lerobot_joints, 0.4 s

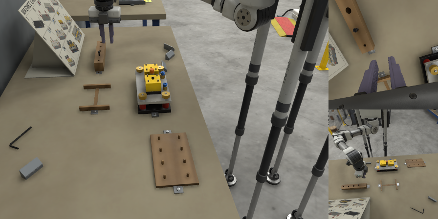R joints 54 97 -80 93 -82 100 -43, 772 -68 138, 0 0 -100, -99 12 0, 20. Torso joints 618. Base. Camera 688 1062 608, -10 -81 -58, -99 11 2
{"j1.pos": 54.1, "j2.pos": 96.9, "j3.pos": -80.1, "j4.pos": 92.6, "j5.pos": -82.4, "j6.pos": 99.5, "j7.pos": -43.5, "grip.pos": 19, "t1.pos": 618.3, "forward.pos": 0.0, "left.pos": 0.0, "turn_left.pos": 0.0}

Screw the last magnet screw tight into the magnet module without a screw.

{"j1.pos": 53.2, "j2.pos": 94.7, "j3.pos": -81.9, "j4.pos": 80.7, "j5.pos": -86.8, "j6.pos": 98.8, "j7.pos": -90.0, "grip.pos": 19, "t1.pos": 618.4, "forward.pos": -0.2, "left.pos": -0.2, "turn_left.pos": 0.0}
